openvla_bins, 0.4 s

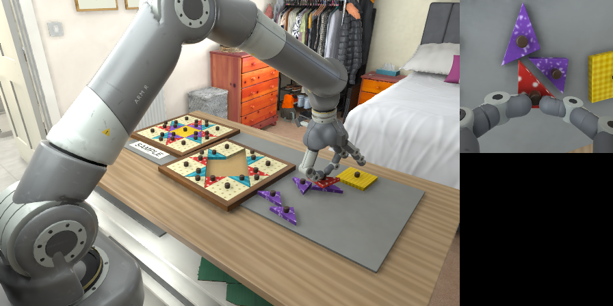R 264 61 904, 15 85 51, 85 -37 37, 8, tips 0 -18 158, 30 113 167, 0 13 160, -30 115 165. Base. Camera 533, -1 -90 -44

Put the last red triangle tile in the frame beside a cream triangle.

71 103 181 127 63 96 0 128 128 128 128 128 128 128 128 128 128 128 128 128 128 128
